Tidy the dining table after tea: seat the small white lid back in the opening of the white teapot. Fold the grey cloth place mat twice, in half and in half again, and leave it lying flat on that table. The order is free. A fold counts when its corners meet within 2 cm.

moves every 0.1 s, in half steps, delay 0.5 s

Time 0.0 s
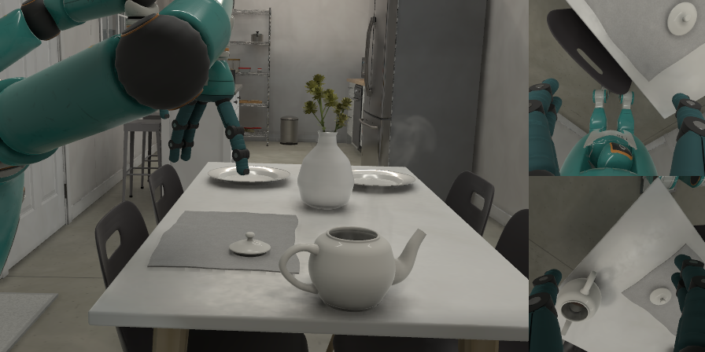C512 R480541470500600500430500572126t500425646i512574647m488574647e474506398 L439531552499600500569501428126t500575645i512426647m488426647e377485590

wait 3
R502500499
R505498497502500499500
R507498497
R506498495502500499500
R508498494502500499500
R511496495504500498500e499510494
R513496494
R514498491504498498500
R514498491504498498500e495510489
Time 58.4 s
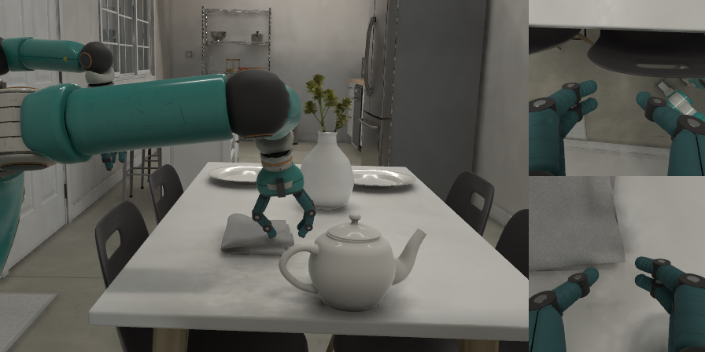C512 R514588534516594530599484498042t500470645i512529646m488529646e497519443 L414564589509599510494511401045t500531646i512469647m488469647e339506613

hold
hold
R497504499t500501500i500499500m500499500
R496504500t500504500i500495500m500496500
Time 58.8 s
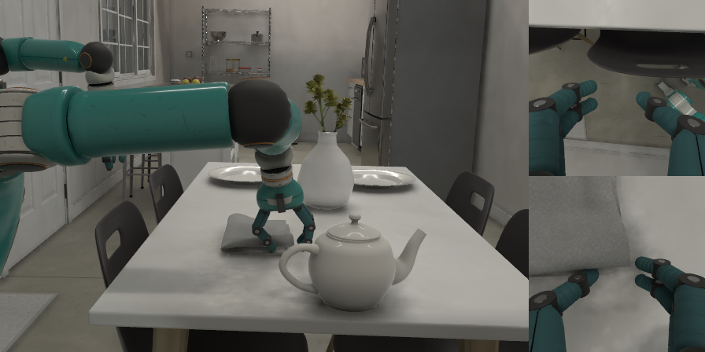C512 R515595534515594530599484498042t500470645i512529646m488529646e498522444 L414564589509599510494511401045t500531646i512469647m488469647e339506613

R494504501
R494504501t500504500m500496500
R496504500t500499500i500499500m500500501
Rt500503499i500497499m500497499
R497502499t500507498i500493498m500494498
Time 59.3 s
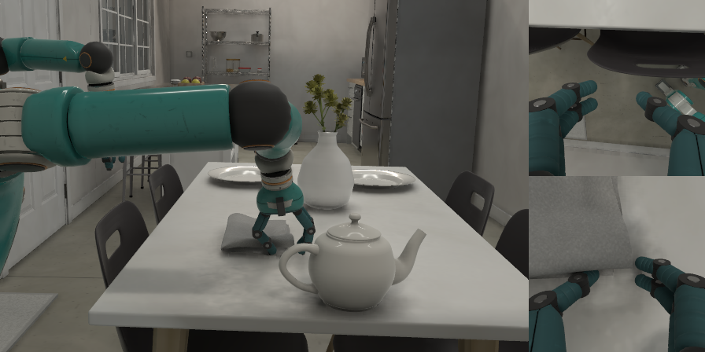C512 R514596534515594530599485498041t500471645i512529646m488529646e498523445 L414564589510599510494511401045t500531646i512469647m488469647e339506613

Rt500510498i500492498m500492498
hold
Rt500506499i500495499m500495499
Rt500502500i500497500m500497500
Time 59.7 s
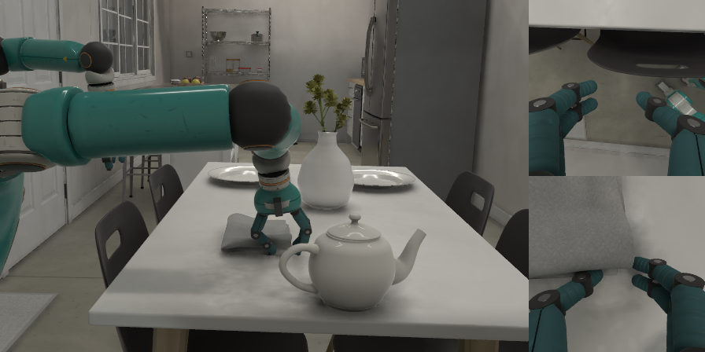C512 R513597534515594530599484498032t500475645i512525646m488525646e498523445 L414564589509599510494511401045t500531646i512469647m488469647e339506613

Rt500499501i500499501m500499501
Rt500498502
Rt500497502i500501501m500501501
R504498498t500492502i500507501m500507501
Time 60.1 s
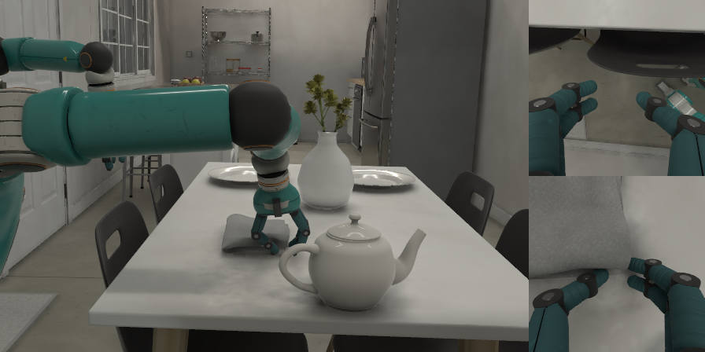C512 R513597534515594530599484498018t500483643i512518645m488519645e498523445 L414564589509599510494511401045t500531646i512469647m488469647e339506613

R505496496t500481502i500518502m500518502
R506496493t500475501i500524501m500524501
R506494488t500477500i500520500m500520500
R507490486t500481499
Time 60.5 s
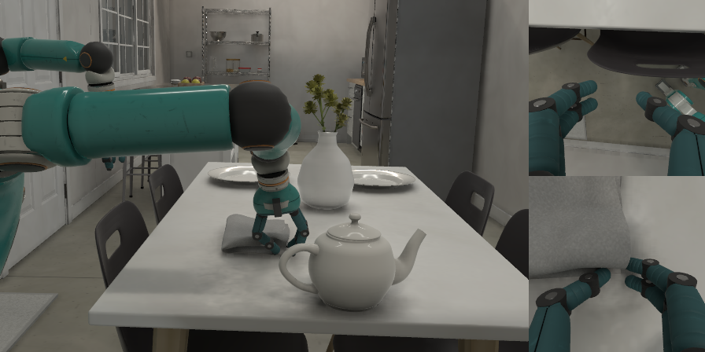C512 R513597534516594530599484498016t500484644i512517645m488517645e498523445 L414564589509599510494511401045t500531646i512469647m488469647e339506613

R505484482t500487499
R502472481t500497500
R499460479t500503501i500501500
R490446474
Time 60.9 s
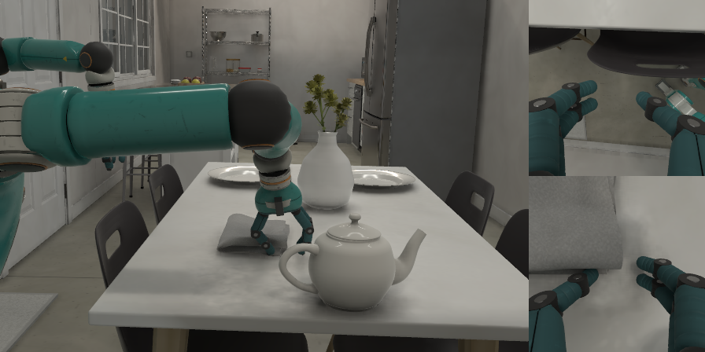C512 R514596533516594530599484498052t500466646i512534647m488535647e498523444 L414564589509599510494511401045t500531646i512469647m488469647e339506613

R484436470
R477434471
R474436473
R475442476
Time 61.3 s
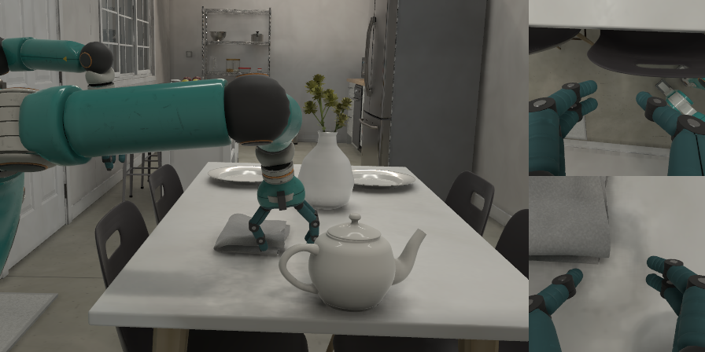C512 R515591529516594530599484498073t500452645i512542647m488543647e497521440 L414564589509599510494511401045t500531646i512469647m488469647e339506613

R479450479
R482462484
R486470489
R493484494
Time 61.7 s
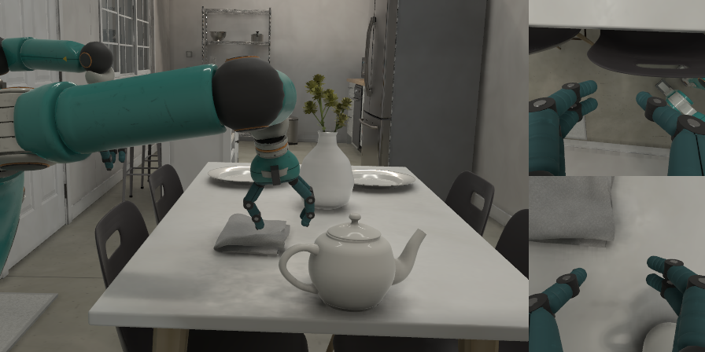C512 R511578523516594530599484498070t500456646i512542647m488543647e495516432 L414564589509599510494511401045t500531646i512469647m488469647e339506613

Re497492499
hold
hold
hold
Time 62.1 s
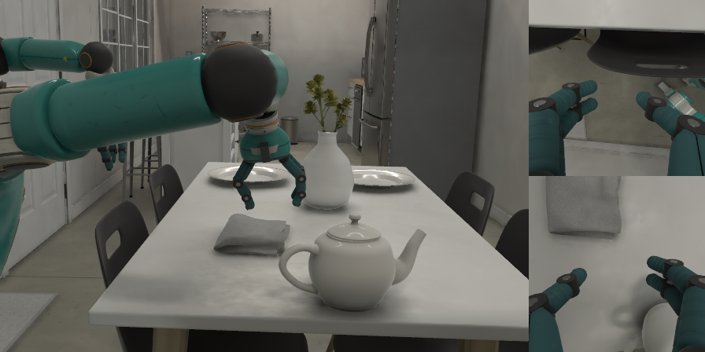C512 R506568519516594530599484498070t500456646i512542647m488543647e492512427 L414564589509599510494511401045t500531646i512469647m488469647e339506613

hold
R500500500
hold
hold
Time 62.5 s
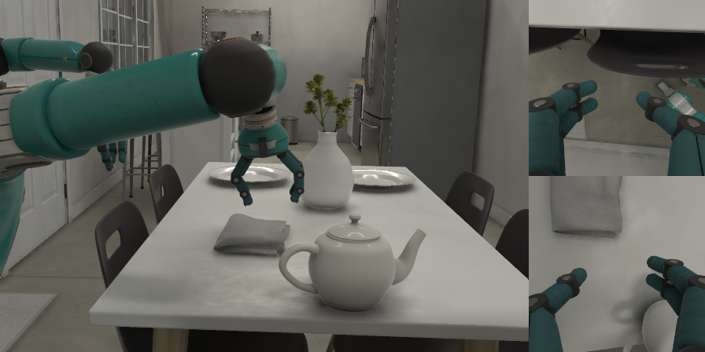C512 R506566518515594530599484498070t500456646i512542647m488543647e492510426 L414564589509599510494511401045t500531646i512469647m488469647e339506613

hold
hold
hold
hold
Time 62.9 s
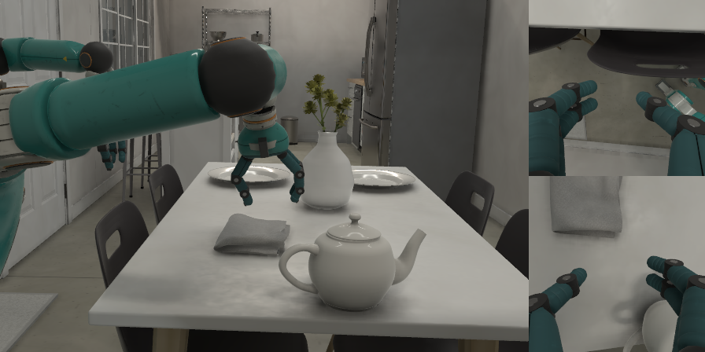C512 R506566518515594530599484498070t500456646i512542647m488543647e492510426 L414564589509599510494511401045t500531646i512469647m488469647e339506613

hold
hold
hold
hold
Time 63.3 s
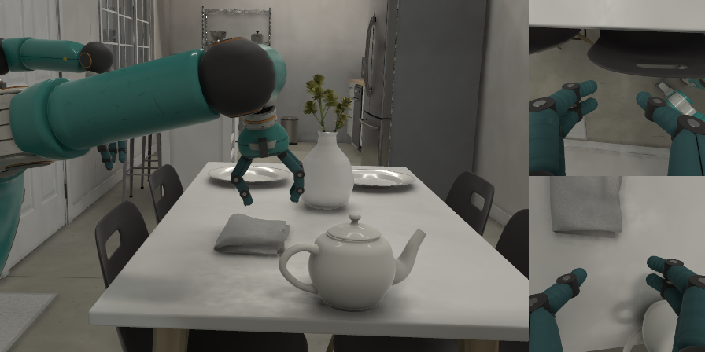C512 R506566518515594530599484498070t500456646i512542647m488543647e492510426 L414564589509599510494511401045t500531646i512469647m488469647e339506613

done
